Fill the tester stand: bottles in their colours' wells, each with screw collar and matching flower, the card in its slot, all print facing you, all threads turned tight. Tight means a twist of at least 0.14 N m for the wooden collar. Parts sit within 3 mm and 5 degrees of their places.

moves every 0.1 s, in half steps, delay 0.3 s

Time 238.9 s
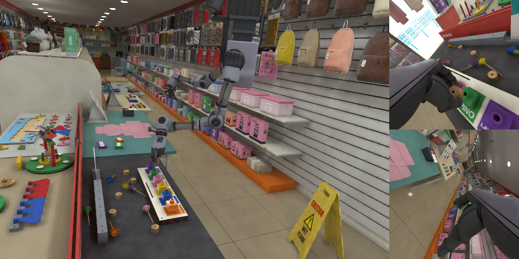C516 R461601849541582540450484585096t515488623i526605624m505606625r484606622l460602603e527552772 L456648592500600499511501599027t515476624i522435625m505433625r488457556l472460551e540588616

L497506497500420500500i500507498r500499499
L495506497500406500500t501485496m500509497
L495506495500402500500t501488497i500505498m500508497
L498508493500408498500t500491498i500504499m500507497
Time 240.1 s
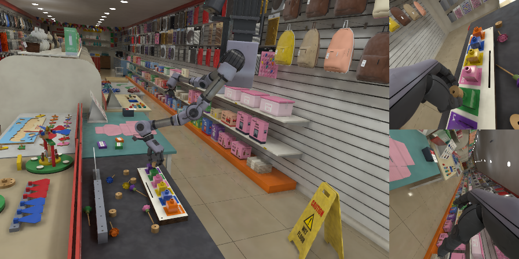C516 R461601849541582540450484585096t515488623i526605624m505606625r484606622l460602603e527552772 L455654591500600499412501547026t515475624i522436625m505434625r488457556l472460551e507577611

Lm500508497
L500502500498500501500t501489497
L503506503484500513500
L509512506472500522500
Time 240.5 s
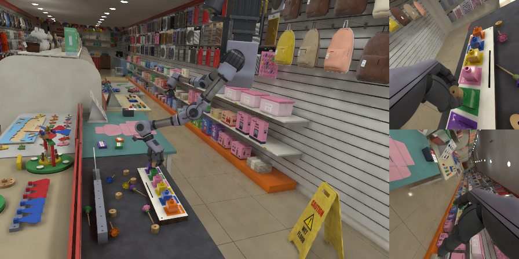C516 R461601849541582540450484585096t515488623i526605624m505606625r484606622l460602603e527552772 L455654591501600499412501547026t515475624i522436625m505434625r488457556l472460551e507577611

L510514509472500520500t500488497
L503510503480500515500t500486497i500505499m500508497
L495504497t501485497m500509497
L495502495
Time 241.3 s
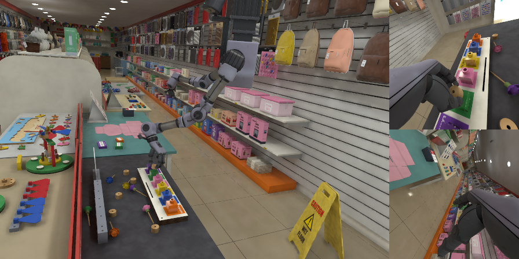C516 R461601849541582540450484585096t515488623i526605624m505606625r484606622l460602603e527552772 L455657591486597481412497548026t515475624i522435625m505434625r488457556l472460551e513580615

L497502497516500487500t500491498i500503499
Lt500491498m500506498
hold
Lt500492499i500502500
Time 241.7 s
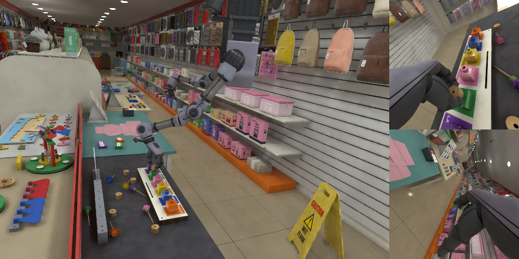C516 R461601849541582540450484585096t515488623i526605624m505606625r484606622l460602603e527552772 L454658590498600495412500548026t515475624i522435625m505434625r488457556l472460551e507577612

Lt501490497i500503499m500507497
L498502500504508499500t501487497i500505499m500508497
L499506498507522496500
L498506500505558497500t501485497m500509497
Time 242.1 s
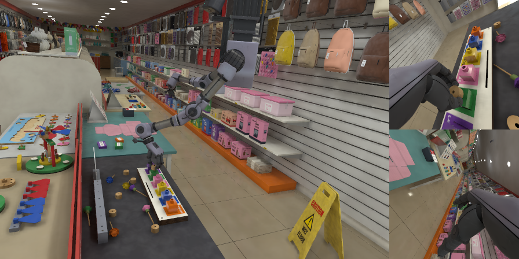C516 R461601849541582540450484585096t515488623i526605624m505606625r484606622l460602603e527552772 L454658590498600496412501548026t515476625i522435625m505434625r488457556l472460551e505576611

L497504503502594499500t501484496i500505498
L503504505500612500500t501485496
L499504504500618500500t500486497i500505499
L501504504500618502500
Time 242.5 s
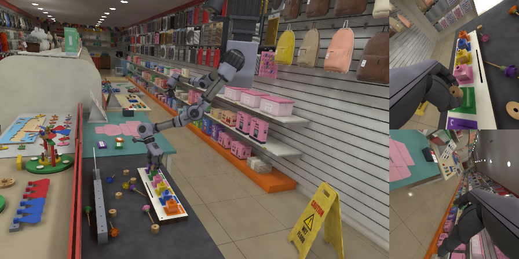C516 R460601849541582540450484585096t515488623i526605624m505606625r484606622l460602603e527552772 L454658590500600500430500572025t515475624i522436625m505434625r488457556l472460551e508578612

L501504504500620502500t500484496i500506499m500510496
L503504505500618502500
L503504503500616502500t501486497i500505499
L505504503500618502500t501487497i500504499m500509497
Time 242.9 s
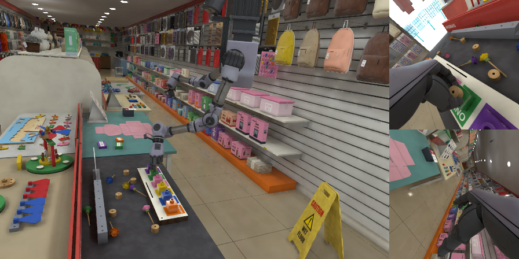C516 R461601849541582540450484585096t515488623i526605624m505606625r484606622l460602603e527552772 L454659591501600501510499600025t515475624i522436625m505434625r488457556l472460551e531587614

L506504501500616502500m500508497
L506502500501612502500t500488497
L506502500502604500500i500503499
L505504497502602500500t499488497i500504499
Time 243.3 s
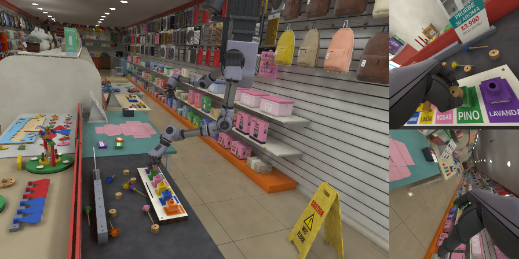C516 R461601849541582540450484585096t515488623i526605624m505606625r484606622l460602603e527552772 L454659592501600500582499557025t516475624i522436625m505434625r488457556l472460551e551590607

L505504497502602500500t499487497
L505504497502604500500t499485497i500505499m500509497
L505504497502610499500t499484496i500506498
L505504495500614498500
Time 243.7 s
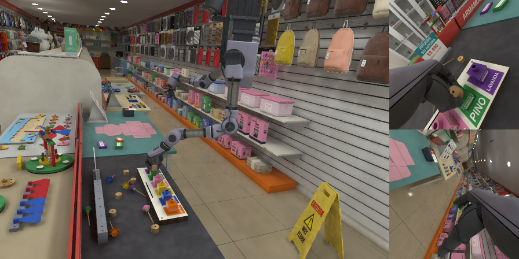C516 R461601849541582540450484585096t515488623i526605624m505606625r484606622l460602603e527552772 L455659592501600499598499483025t516475624i522436625m505434625r488457556l472460551e556590592

L504502493502618499500t499485496
L501502494502618499500
L500502492502618499500
L500504494500618498500t499484496i500507498m500511496
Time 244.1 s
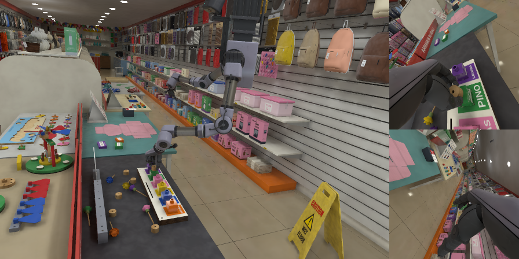C516 R461601849541582540450484585096t515488623i526605624m505606625r484606622l460602603e527552772 L456659592500600498555498416025t516474624i522435625m505434625r488457556l472460551e545586577

L500504494500618498500i500508498
L499504496499618498500t499484496m500512496
L499502496499618498500t499483496
L499502498499598498500
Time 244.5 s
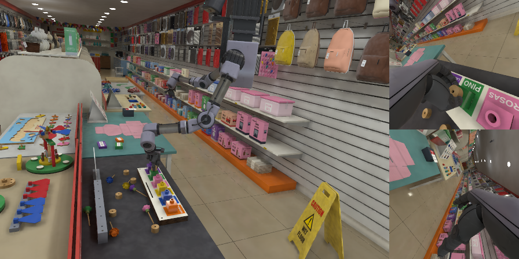C516 R461601849541582540450484585096t515488623i526605624m505606625r484606622l460602603e527552772 L456659591499600500472499404025t516474624i522435625m505433625r488457556l472460551e521581580

L500500498499552498500
Lt500484496m500511496
L502502500499502498500t500485496i500506498
Lt501487497i500505499m500510497
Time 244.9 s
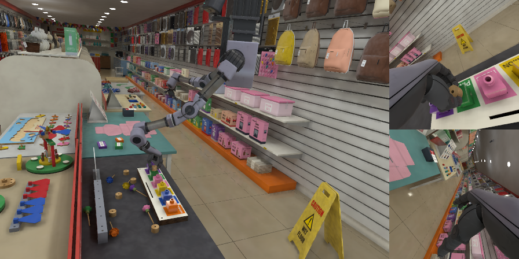C516 R460601849541582540450484585096t515488623i526605624m505606625r484606622l460602603e527552772 L455659590499600501414500449025t515474624i522435625m505433625r488457556l472460551e500572595

Li500505499
Lt501488497i500505499
L500502502500498500500t501493498i500503499m500506498
L499502504500494500500t500499500i500501500m500501500
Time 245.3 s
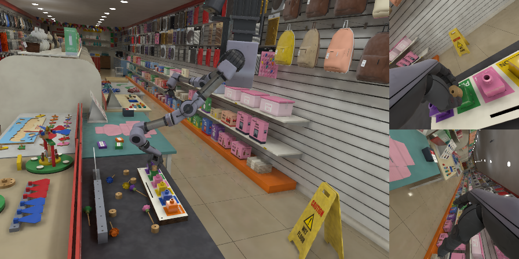C516 R461601849541582540450484585096t515488623i526605624m505606625r484606622l460602603e527552772 L455659590500600500413500451025t514474624i522435625m505433625r488457556l472460551e498571596

L499502504500470500500t500501500i500499500m500499500
L499500504498430500500
L500500500498400500500t500501500i500499500m500499500
L502500500500390500500i500499500
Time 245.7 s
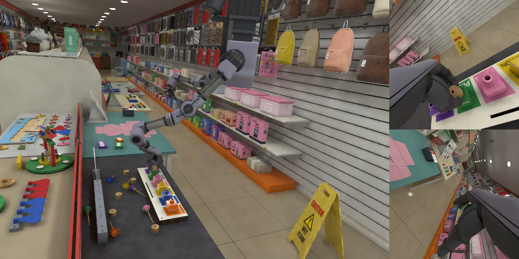C516 R461601849541582540450484585096t515488623i526605624m505606625r484606622l460602603e527552772 L455659590500600500415500448027t514475624i522435625m505432626r488457556l472460551e498571596

L501500502501388502500t500504500i500495500m500496500
L501498504501386502500t501504499i501492499m500495499r500502504l500501504
L500498502501390502500t501503500i501493500r500503506l501502505
L500500502503386503500t501501500i500495500m500499500r500502507l501502506
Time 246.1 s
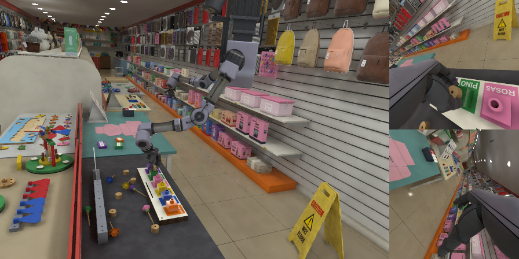C516 R461601849541582540450484585096t515488623i526605624m505606625r484606622l460602603e527552772 L455660590501600498471499404031t514477625i522433625m505430626r488457556l472460551e513579585

L500500502503388503500i500499500r500501506l500501505
L501500504501388502500i500501500r500500504
L499498504501390502500r500500503l500500502
L497498503501394502500l500500501
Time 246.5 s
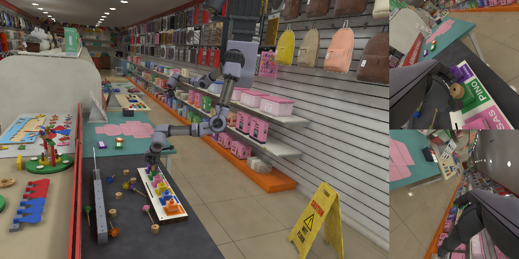C516 R461601849541582540450484585096t515488623i526605624m505606625r484606622l460602603e527552773 L455660591501600499550498413041t515481624i523425625m505426625r489459562l473462556e537584575

L498500501500398502500
L498500501498398501500
L500500502498398501500
L498500501498396501500
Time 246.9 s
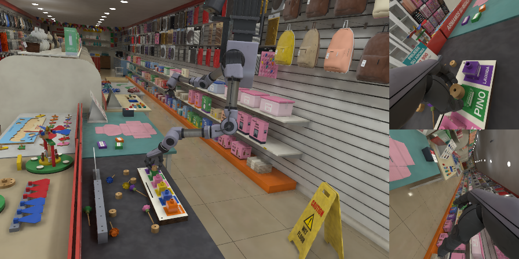C516 R461601849541582540450484585096t515488623i526605624m505606625r484606622l460602603e527552772 L455659591501600501597499475039t515481624i523426625m505426626r489460566l473462559e554588585

L498500501498394501500
L498498501498390501500
L498498500498390501500
L498500500498390500500
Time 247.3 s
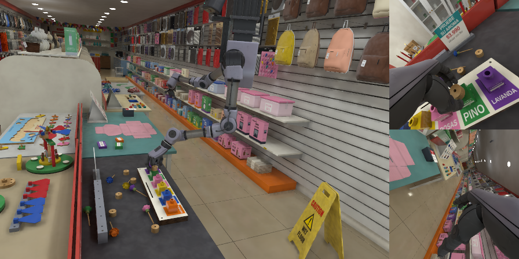C516 R461601849541582540450484585096t515488623i526605624m505606625r484606622l460602603e527552772 L455660591501600501588499548039t515481624i523426625m505426626r489459566l473462559e555590601

L498500500498390500500
L498498500498388500500
L498498500498386500500
L500498498499390498500
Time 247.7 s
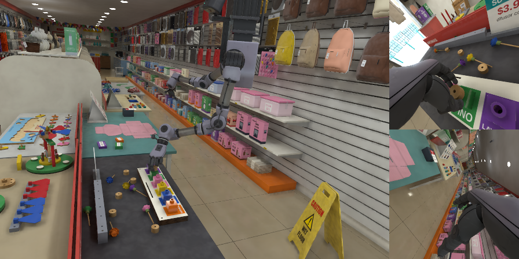C516 R461601849541582540450484585096t515488623i526605624m505606625r484606622l460602603e527552772 L455660591500600501525499597039t515481624i523426625m505426626r489459566l473462559e542589612

L500498498499390498500
L500498498500388498500
L500496500500392498500
L502496499500428498500
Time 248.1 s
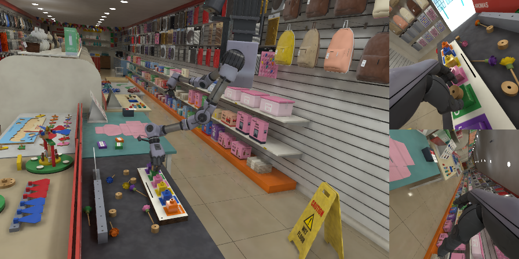C516 R461601849541582540450484585096t515488623i526605624m505606625r484606622l460602603e527552772 L455660590499600500447500585039t515481624i523426625m505426626r489459566l473462559e520583614

L502498500500470498500
L503500503
hold
hold
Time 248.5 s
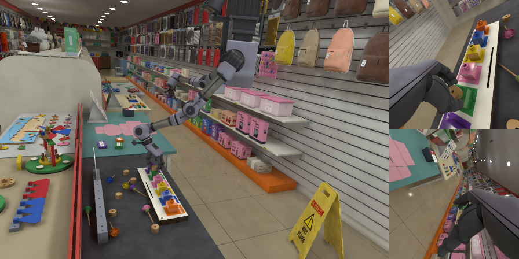C516 R460601849541582540450484585096t515488623i526605624m505606625r484606622l460602603e527552772 L455659590500600500407500538039t515481624i523426625m505426626r489459566l473462559e502574610

L500500498500504500500t500499500i500501500m500502500
L500500500500508500500t500495500i500504500m500505500
L500500500500510500500i500504500m500506500
L500500500500518500500t500495500i500504500m500506500
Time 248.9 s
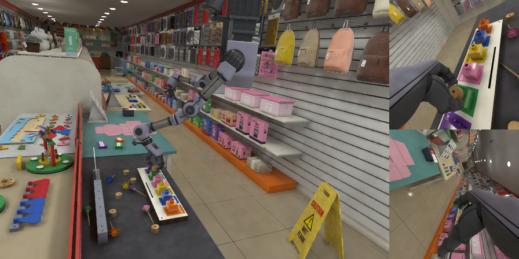C516 R461601849541582540450484585096t515488623i526605624m505606625r484606622l460602603e527552772 L455659590500600500407500537039t515480624i523426625m505426626r489459566l473462559e501574610

L500502500500552500500t500501500i500504500m500501500
L500502502500588500500t500499500i500499500m500502499
L501504502500604500500t501486497i500505499m500507497r500500499l500500499
L500502502500610500500t502472492i499512497m500514495r500500497l500500497
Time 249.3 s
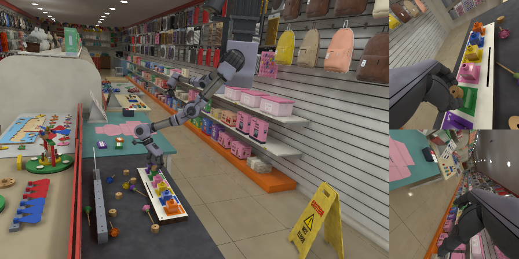C516 R461601849541582540450484585096t515488623i526605624m505606625r484606622l460602603e527552772 L454659590500600500413500550031t515477625i522431625m505431626r489459566l473462559e503575610

L500502500498610501500t503465487i499517495m500517493
L500502500498610501500t503468488m500518493r500500497
L502502500500610502500t503470489i499513496r500500497l500500498
L502502499500610502500t502473490i499512496m500516494l500500498
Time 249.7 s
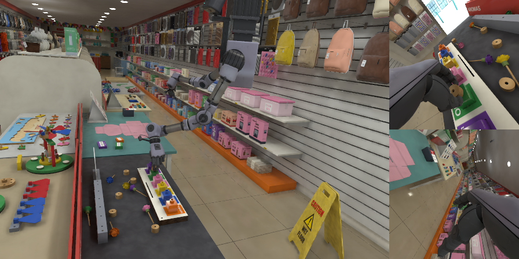C516 R461601849541582540450484585096t515488623i526605624m505606625r484606622l460602603e527552772 L454660591501600501472499596025t516473624i522434625m505433625r489459564l473462557e521584614

L502502499500612502500t502476492i499510497m500514495r500500497l500500498
L502502500500612500500t501479494i499508498m500512496r500499497l500499498
L502502499502608500500t501482495i500507499m500510497l500499498
L500502498501606502500t500485496i500505499m500509497r500499497l500499498
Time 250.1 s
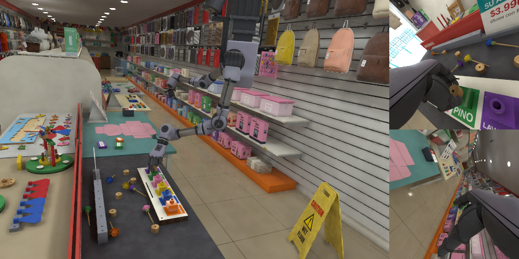C516 R461601849541582540450484585096t515488623i526605624m505606625r484606622l460602603e527552772 L454660591501600500551500586025t516473624i522434625m505433625r489459561l473462555e543589612

L501502496501604502500t500487497m500508498r500499498l500499498
L501502496502600500500t500488497i500504499r500499498
L501502496502600500500t500487497r500499499l500499499
L502502499502602500500m500508497
